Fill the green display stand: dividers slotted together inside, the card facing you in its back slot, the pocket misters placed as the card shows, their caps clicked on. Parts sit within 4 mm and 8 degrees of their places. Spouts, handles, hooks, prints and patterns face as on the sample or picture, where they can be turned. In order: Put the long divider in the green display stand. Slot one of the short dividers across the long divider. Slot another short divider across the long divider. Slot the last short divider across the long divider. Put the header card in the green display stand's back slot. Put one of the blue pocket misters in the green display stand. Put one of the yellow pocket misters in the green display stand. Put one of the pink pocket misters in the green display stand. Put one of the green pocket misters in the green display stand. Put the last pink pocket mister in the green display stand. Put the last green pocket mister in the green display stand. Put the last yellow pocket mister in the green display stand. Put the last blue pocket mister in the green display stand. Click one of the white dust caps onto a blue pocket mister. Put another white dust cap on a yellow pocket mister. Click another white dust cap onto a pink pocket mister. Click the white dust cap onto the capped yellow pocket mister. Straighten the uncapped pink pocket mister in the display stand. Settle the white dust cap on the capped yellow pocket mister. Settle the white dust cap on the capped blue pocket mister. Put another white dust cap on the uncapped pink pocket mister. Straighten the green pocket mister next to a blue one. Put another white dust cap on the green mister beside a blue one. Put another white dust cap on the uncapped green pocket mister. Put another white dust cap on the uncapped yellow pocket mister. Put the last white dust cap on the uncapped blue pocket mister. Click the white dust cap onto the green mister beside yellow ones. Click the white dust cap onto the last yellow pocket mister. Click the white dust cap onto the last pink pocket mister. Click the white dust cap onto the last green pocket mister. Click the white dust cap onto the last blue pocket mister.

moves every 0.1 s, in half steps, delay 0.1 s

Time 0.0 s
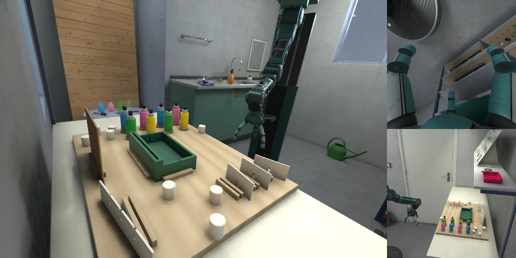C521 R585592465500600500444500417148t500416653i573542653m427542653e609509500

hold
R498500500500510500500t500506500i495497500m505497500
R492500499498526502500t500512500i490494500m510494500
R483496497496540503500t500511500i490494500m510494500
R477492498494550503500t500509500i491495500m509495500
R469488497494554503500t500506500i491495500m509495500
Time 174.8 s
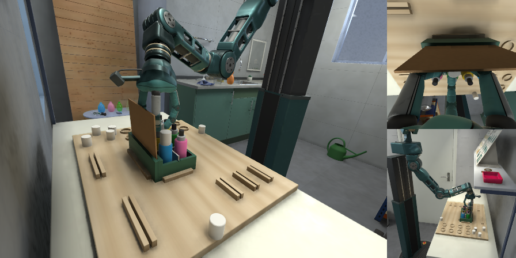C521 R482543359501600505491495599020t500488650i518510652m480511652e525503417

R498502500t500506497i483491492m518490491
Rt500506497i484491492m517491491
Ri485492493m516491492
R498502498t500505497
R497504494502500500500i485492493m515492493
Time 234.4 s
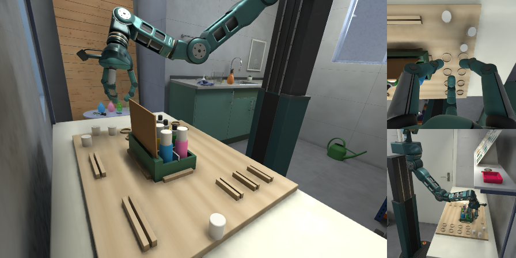C521 R440537399496600500493500600038t500473652i523514653m477514653e503493435

R465588524499510504500
R483586511501508504500
R494566503501504504500
R500540500
R500516500500502502500
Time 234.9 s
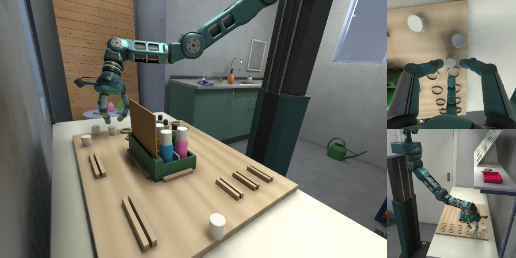C521 R431557405494600500501500600038t500473652i523514653m477514653e498489438

R500502500
hold
hold
R500508498
R500518498
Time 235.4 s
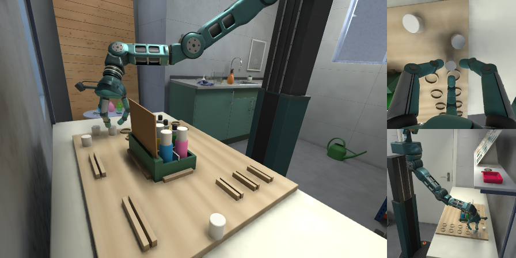C521 R431559405493600501501500600038t500473652i523514653m477514653e498489438

R500520498
R500518500
R500512500498500500500
hold
hold
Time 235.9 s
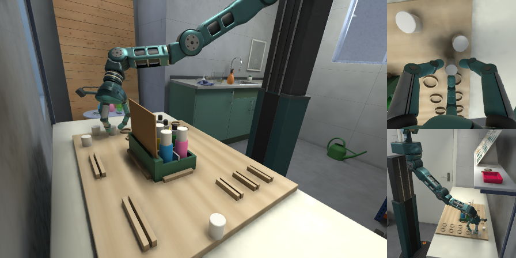C521 R431564404493600500501500600038t500473652i523514653m477514653e497487437

hold
Rt500505500i495497500m505497500
R500502500
Rt500505500i495497500m505497500
Rt500505500i495497500m505497500
Rt500505500i495497500m505497500
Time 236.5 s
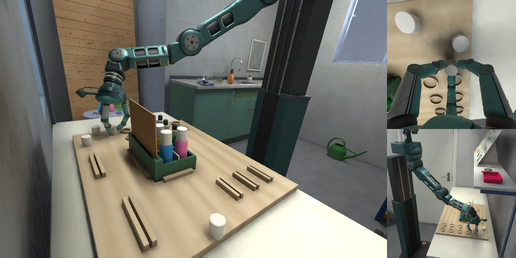C521 R431564404493600500501500600028t500478652i519511653m481511653e497487437

Rt500501500i498499499m502499499
Rt500505497i491495495m509495495
R500498500t500511494i485491491m515491491
R500480500t500514493i482490489m518489489
R500460500500498500500
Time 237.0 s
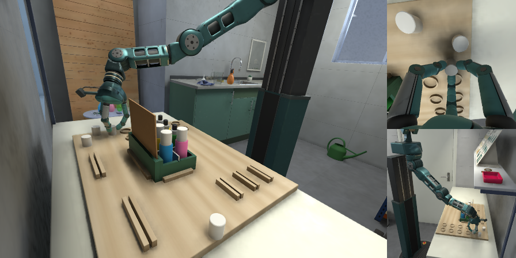C521 R431563404493600500501500600023t500480652i517510652m483510652e498488438

R504434499500496498500i483490490
R506412497500496498500
R511402492502496500500
R520406487502494498500
R533422477500494498500
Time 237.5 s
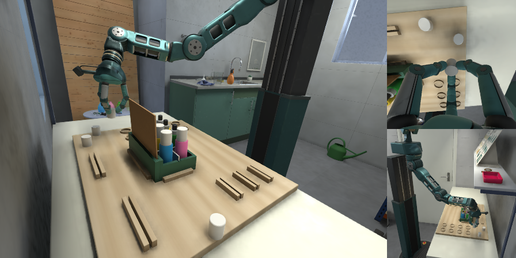C521 R433545404493600500498500600022t500481652i517510652m483510652e500491438

R547440466500494498500
R564458455500494498500
R573468448500494498500
R578472445502494498500
R580474443502492498500
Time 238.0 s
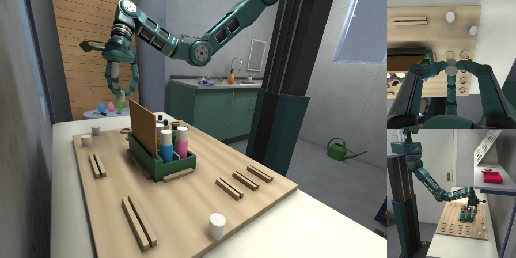C521 R449528392494600499492500600022t500481652i517510652m483510652e509497431

R574478446500494498500
R567488453500494498500
R553520465
R537550476500496498500
R518554487
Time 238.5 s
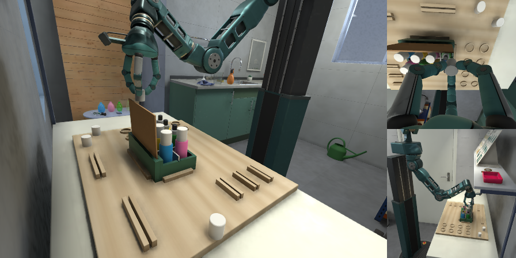C521 R467528380495600500487500599022t500481652i517510652m483510652e518503427

R505544495
R500526498
hold
hold
hold
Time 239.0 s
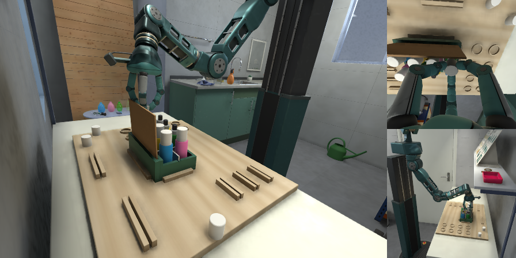C521 R468536378495600499486500599022t500481652i517510652m483510652e520504428

R500512502501500496500
R500524502501500494500
R498526500501500496500
R498524500
R500522500
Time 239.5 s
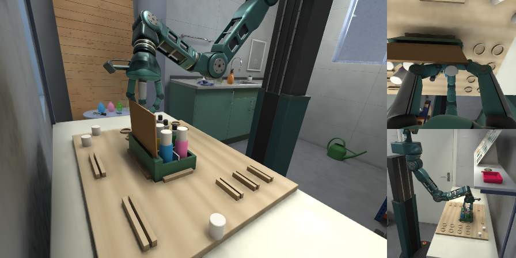C521 R468541379499600500486499599022t500481652i517510652m483510652e520504428

R502518500
R500510500
R500504500
hold
hold
R500500500t500509496i487493493m513492493
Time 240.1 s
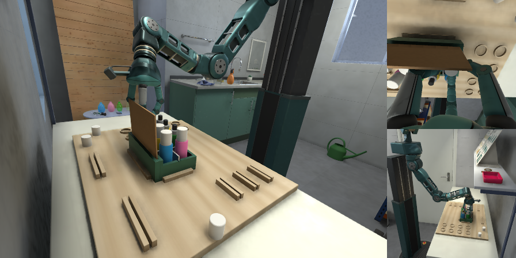C521 R468543379498600500486500599022t500481651i517510652m483510652e521505428

Rt500503499i495497498m505497498
R500500500t500499500i501500500m499500500
R500496500t500499500
R500478500t500498500i501501500m499501500
R501454496t500498500i502501500m498501500
R511432482498500500500t500497500
R527422463498502500500t500499500
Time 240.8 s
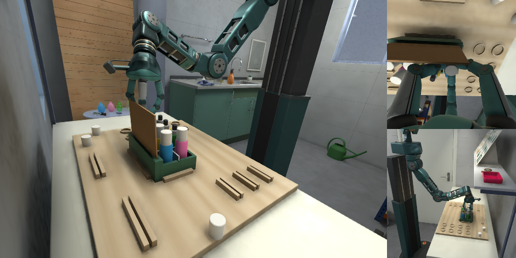C521 R469536378498600500486500599028t500478652i519511652m480511652e519503426

R541436441498504500500t500499500i502501500m498501500
R554460420496504501500t500499500
R559484412496504501500
R561500411496504503500t500499500
R561510411496506503500
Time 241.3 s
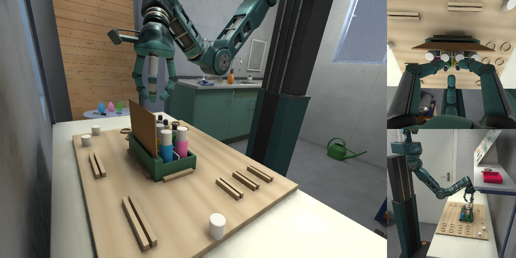C521 R480524361498600497489502599033t500476652i521512652m479512653e522501417

R563512411496506501500
R561512413494504501500
R561512411494504501500
R561514411494506501500
R561516411494506503500
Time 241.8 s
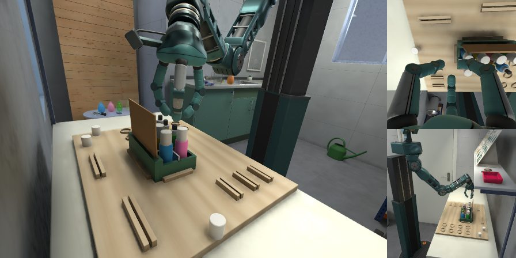C521 R497527336496600494493505600033t500475652i521512652m478512653e531499407

R559524416494504503500
R556538420494504501500
R549558429494504501500
R541576441494504501500
R528590457496504501500
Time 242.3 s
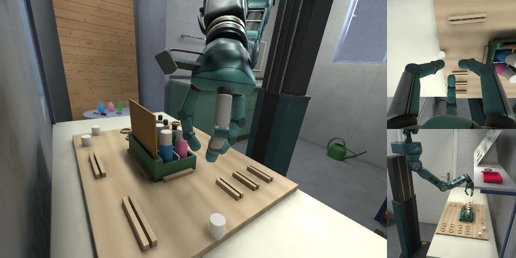C521 R512537314494599491498509600033t500475652i521512652m478513653e540494396

R516596473496504503500
R508580489
R502558498496502501500
R498530500
hold
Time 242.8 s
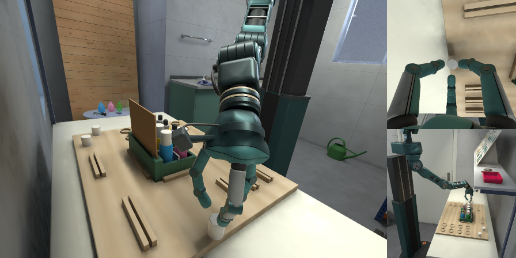C521 R517559306493599488501512599033t500475652i521512652m478513653e542491392

hold
R500508500t500497500i502501500m498501500
R502518500
R502520500
R500518500
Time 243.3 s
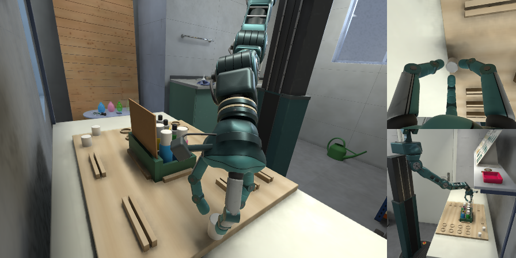C521 R517562306493599488501512599037t500473652i523513652m477513653e542489391

hold
R498504500
hold
hold
Rt500502500i498499500m503498500
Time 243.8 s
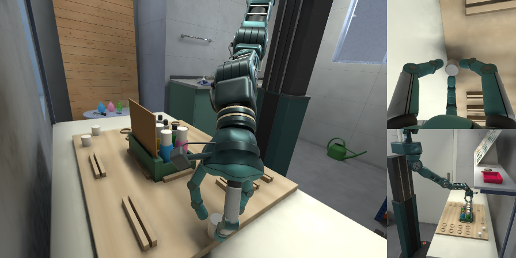C521 R517564306493599488501512599038t500472652i523513652m477514653e542488390

R502502500t500504500i496498500m505497500
hold
R500500500t500504501i496497500m505497500
Rt500504501i496497500m505497500
Rt500504500i496497500m505497500
Rt500506500i499500500m501500500
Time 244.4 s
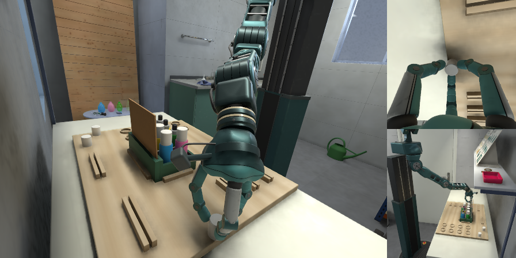C521 R517564306493599488501512599027t500478653i519511653m482510653e542488390

R500496500t500504498i495497497m505497497
R500482502t500509496i488493494m512493493
R499464504t500513493i481489489m519489489
R493444519500498500500t500514493
R484430537502498500500
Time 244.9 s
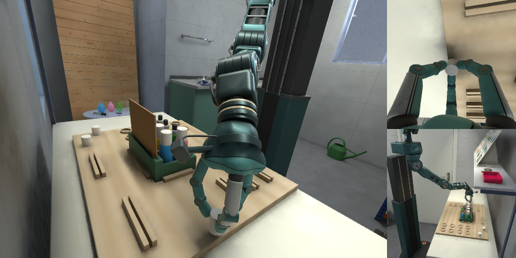C521 R517560307493599488501512599023t500480652i518510652m484509652e542491392

R477432556i482490490
R471438570502498498500
R468450578
R464458581504498499500
R463464583504498499500
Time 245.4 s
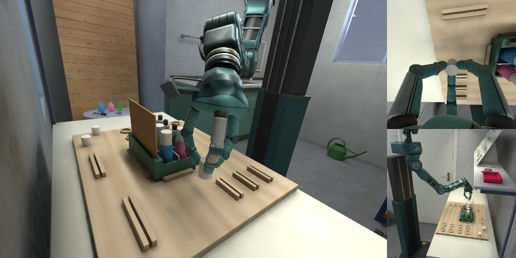C521 R511543322494599488499512599022t500481652i518510652m484509652e541502405

R463466585504498497500
R463468587
R463470587504496499500
R461472587
R461478587
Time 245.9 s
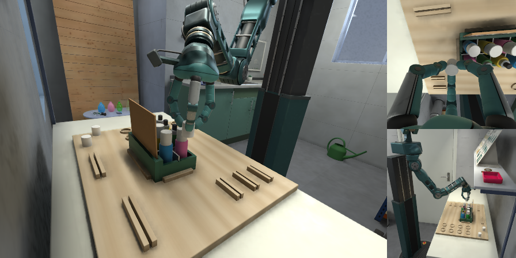C521 R501533346494599490497510599022t500481652i518510652m484509652e538508417

R463492585502498498500
R468508576
R478522550
R488530524502500500500i481490490m518491490
R495522507i481490490m518491490
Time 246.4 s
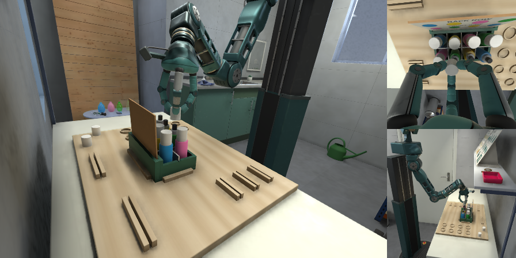C521 R492533366495599490496510599022t500481652i518510652m484509652e535512428

R500508500502500500500i481490490m518491490
Ri481490490m518491490
R500500500i481490490m518491490
Ri481490490m518491490
R500510500500500502500i481490490m518491490
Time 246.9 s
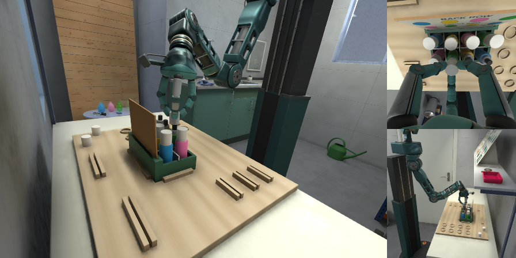C521 R492536367496600491496509600022t500481652i518510652m484509652e536512428

R504524499i481490490m518491490
R504528499502500502500i481490490m518492490
R502524500i481490490m518492490
R500522500i481490490m519492490
R500520500t500513494i481490490m518492490
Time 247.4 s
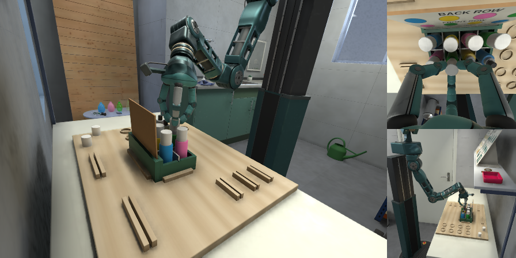C521 R492542367495600493496507600022t500481652i518510652m484509652e538514430

R500512500i481490490m518492490
Ri481490490m518492490
Ri481490490m518492491
Ri481491490m518492491
Rt500510496i485492493m515494493
R500502500t500504499i494497498m506498498
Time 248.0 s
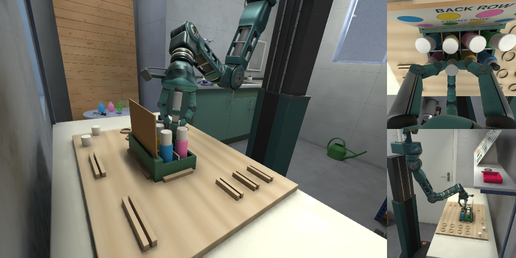C521 R492543367494600492496508600022t500481652i518510652m484509652e539514430

R500500500t500499500i501500500m499500500
Rt500499500
R500500500t500498499i501501499m499501499
R500486500t500498500i502501500m498501500
R498466502t500495500i504502500m495503500
R491444506500506500500t500495500i504503500m494503500
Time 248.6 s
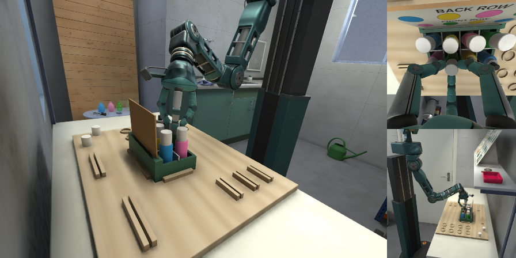C521 R492542367494600492496507600027t500478652i520511652m482510652e538514430

R479430509500512500500i503502500
R456432519500516500500
R434444529500520500500
R419464537500522500500
R411480541500524500500
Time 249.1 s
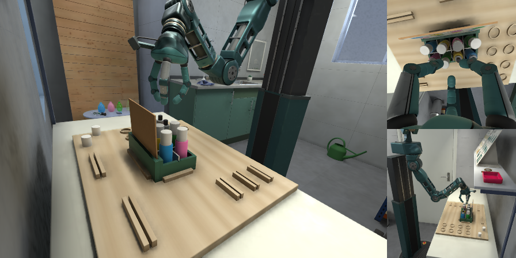C521 R483526371493600493507508599038t500473652i524514652m477514652e529509426

R410492543500526502500
R410502543500528502500
R409506541500528502500
R409504541498528502500
R410506543498528502500
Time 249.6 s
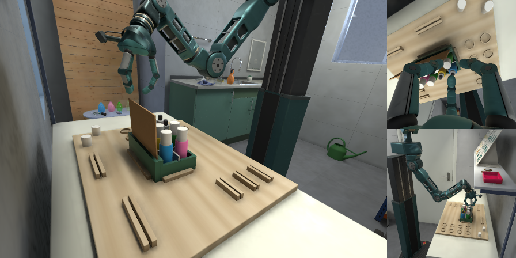C521 R459524383492600495532508594038t500473652i524514652m476514652e518503429

R410508543498528502500
R411512541498528502500
R413520540498528502500
R421538537499528504500
R428554534501526504500
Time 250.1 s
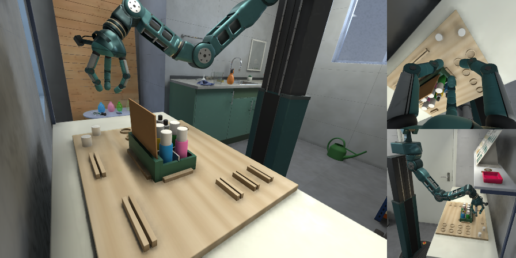C521 R434527394490599496556509582038t500473652i524514652m476514652e507496433

R441572526500524502500
R454584519499524504500
R472592513499522504500
R483592507498518502500
R492576501498512502500
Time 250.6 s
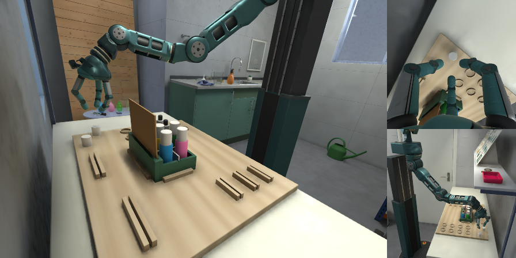C521 R419547402488599498573511567038t500473652i524514652m476514652e502492435

R498554500498508502500
R502528498
R502508498500502502500
R502502500
hold
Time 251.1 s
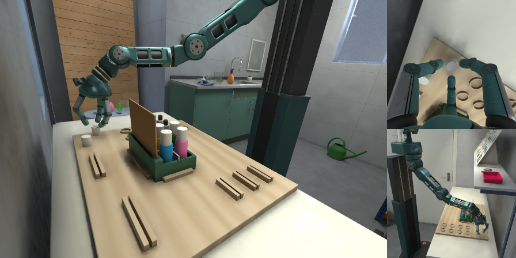C521 R418559402486599498578512562038t500473652i524514652m476514652e501490434

hold
R500508498
R500516498
R500520498
R500520500
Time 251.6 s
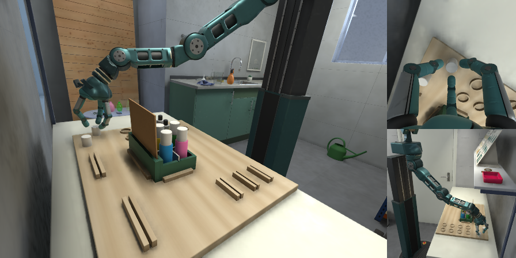C521 R418562402486599498578512562038t500473652i524514652m476514652e500489433

hold
R500502500
hold
hold
R500502500t500501500i498499500m501499500
Rt500504500i496498500m504498500
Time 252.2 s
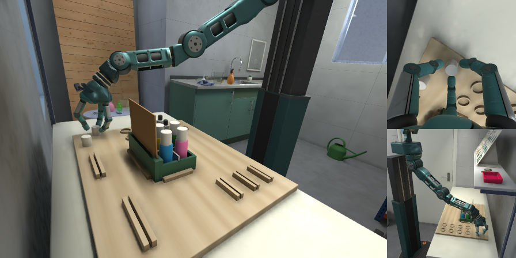C521 R418564402486599498578512562038t500473652i524514652m476514652e499488433

hold
Rt500504500i496498500m504498500
Rt500504500i496498500m504498500
Rt500504500i496498500m504498500
Rt500504500i496498500m504498500
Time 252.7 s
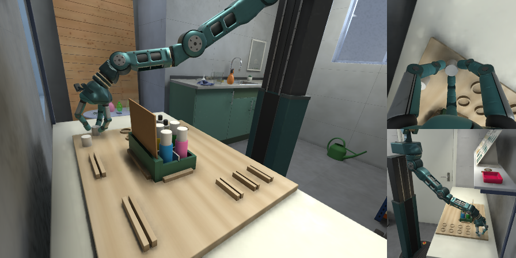C521 R418564402486599498578512562028t500478652i519511652m481511652e499488433

R500498500t500502499i497498498m503498498
R500480500500498500500t500507497i490494495m509495495
R502456500500496500500t500512494i484491491m516491491
R506428499500492498500t500513494i483490491m517490491
R515408496502486498500
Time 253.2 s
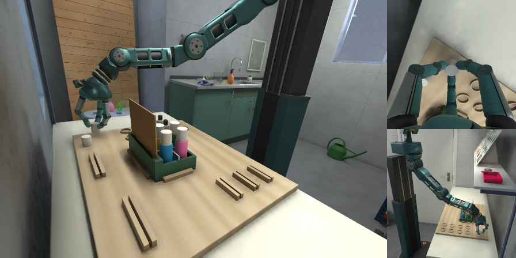C521 R418559401486599498577512563023t500480652i517510652m483510652e501490434

R527402490502484498500
R540406483502482498500
R557418477500480498500
R572430470500478498500
R584450466501478496500
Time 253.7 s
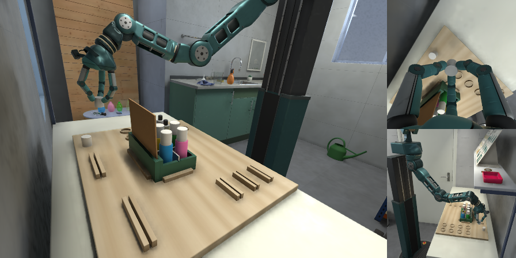C521 R427535398487599496566511574022t500480652i516509652m483510652e507496434

R591466463501476496500
R597478460502476498500
R599486460502478498500
R599490460501478496500
R599492458499478496500
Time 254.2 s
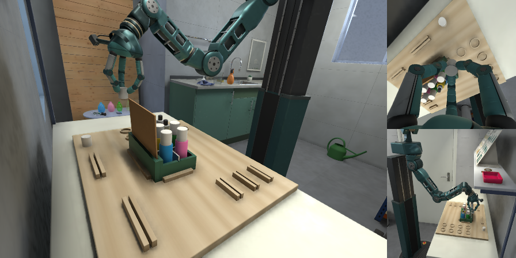C521 R455525387489599495548509587022t500480652i516509652m483510652e520505431

R599498458499478496500
R597508460500480498500
R590526465500482498500
R576544472500484498500
R546550483500490498500
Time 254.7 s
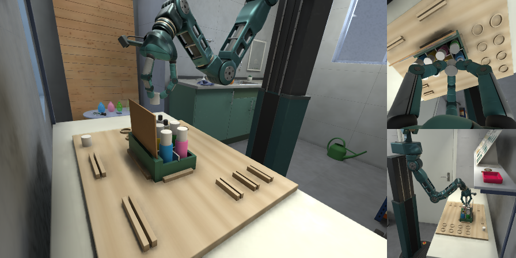C521 R480528377492599493531509595022t500480652i516509652m483510652e534512430

R519546493500494498500
R504528497
hold
hold
hold
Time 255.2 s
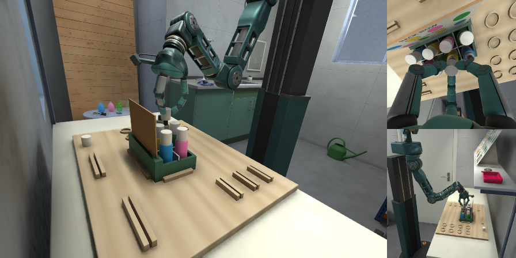C521 R485536375493600493527509596022t500480652i516509652m483510652e537514432

R500512502
R498524502498500500500
R498526502
R500522500
R500522500i485491491m515490491
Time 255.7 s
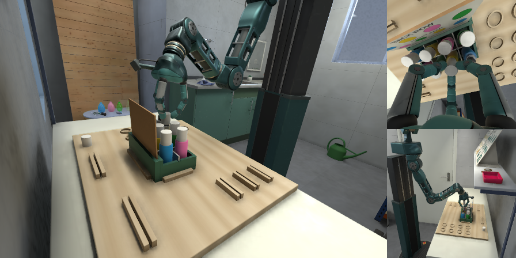C521 R485540375493599492527509596022t500480652i516509652m483510652e539515434

R500520500t500513494m515490492
R500510500m515490492
Ri485491492m515489491
Rm515489491
Rm515489491
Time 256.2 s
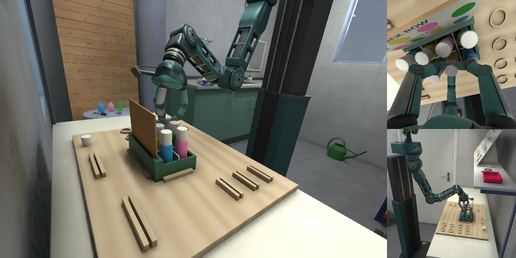C521 R485543375493599492527510596022t500480652i516509651m483510651e540515435

Rt500510496i489493494m512492494
Rt500503498i496498498m504497498
R500500500t500499500i501500500m499500500
Rt500499500m499501500
R500496500t500498500i501501500m499501500
R500482500t500498500i502501500m498501500
R496462501t500496500i503502500m497502500
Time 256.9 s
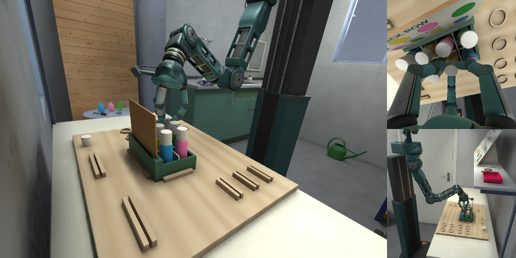C521 R485542376493599492527509596027t500478652i518511652m481511652e539515434

R482442501498506500500t500497500i503502500
R464432502496512501500t500497500i503502500m497502500
R436438504496516503500i503502500
R414452506496518503500
R402468508496522503500i501501501
